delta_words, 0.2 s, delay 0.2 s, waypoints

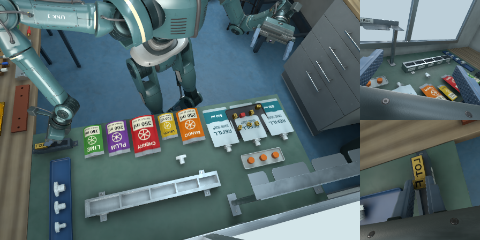R -443 807 282, -58 77 -28, -23 18 96, 19. L 358 537 545, -41 7 -91, -91 -2 41, 110. Base. Camera 879, 7 90 43, 100 -8 0

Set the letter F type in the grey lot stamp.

R left 2 down 4 tipaway 0 close 19 L up 1 B500500500
